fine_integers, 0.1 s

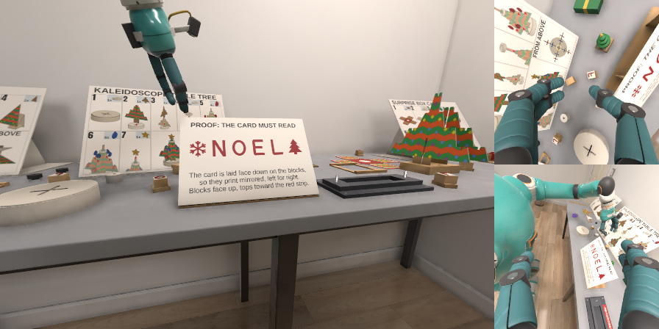R 290 -256 348, 23 89 -40, 95 -11 30, 126, tips 0 -75 146, 12 74 147, -12 74 147. L 584 44 192, 53 -18 -83, -82 -38 -44, 37, tips 0 27 146, 12 -27 147, -12 -27 147. Base. Camera 180 -20 129, 96 -21 -21, -21 -98 0
29011,-25589,34842,-15337,-16668,-13158,12610,0,-7487,14559,1152,7361,14675,-1151,7361,14675,58361,4361,19167,-23387,16444,-8352,3700,0,2746,14557,1152,-2675,14682,-1151,-2653,14666,0,0,0

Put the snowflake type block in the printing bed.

29008,-25583,34845,-15333,-16668,-13159,12610,0,-7487,14560,1151,7360,14675,-1152,7360,14675,59914,4471,17060,-26979,11557,-8671,3765,0,2809,14548,1151,-2695,14676,-1152,-2673,14660,0,0,0
